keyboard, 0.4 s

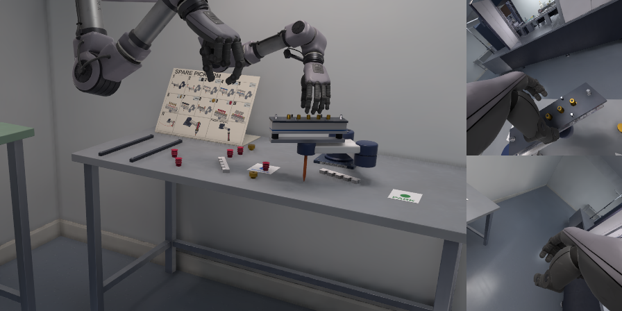R -20 156 1120, 1 100 0, 89 -1 -46, 32, tips 15 23 124, 23 71 125, 5 71 125, -11 40 66, -27 37 59. L 240 312 1630, -9 100 -1, -12 0 99, 68, tips 15 -5 124, 24 -88 125, 5 -88 126, -14 -88 122, -37 -88 109. Base. Camera 564, 1 28 96, 100 -3 0

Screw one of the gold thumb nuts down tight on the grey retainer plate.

L> z21 thumb 0 13 0 index 1 -14 0 middle 0 -11 0 ring 3 38 -22 little 7 31 -5
